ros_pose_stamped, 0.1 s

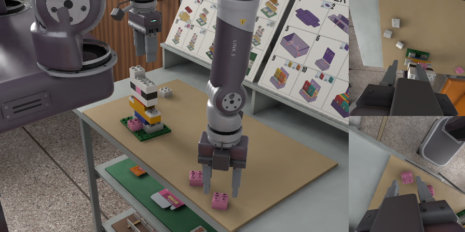R 291 -312 57, 0 0 -100, -64 77 0, 48. L 405 119 197, 0 0 -100, -8 -100 0, 48. Base. Camera -222 -811 639, 53 68 -50, 79 -62 -1
right_pose: {position: {x: 0.2905, y: -0.3116, z: 0.0570}, orientation: {x: -0.341, y: 0.940, z: -0.001, w: 0.001}}
right_gripper: {position: 0.0485}
left_pose: {position: {x: 0.4046, y: 0.1190, z: 0.1966}, orientation: {x: 0.999, y: -0.039, z: 0.000, w: 0.001}}
left_gripper: {position: 0.0485}
base: {forward: 0.0000, left: 0.0000, turn_left: 0.000}

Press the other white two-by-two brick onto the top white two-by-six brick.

right_pose: {position: {x: 0.2910, y: -0.3115, z: 0.0567}, orientation: {x: -0.340, y: 0.940, z: 0.000, w: 0.000}}
left_pose: {position: {x: 0.4471, y: 0.1422, z: 0.1726}, orientation: {x: 1.000, y: -0.025, z: -0.001, w: 0.000}}
base: {forward: -0.0001, left: 0.0001, turn_left: 0.000}
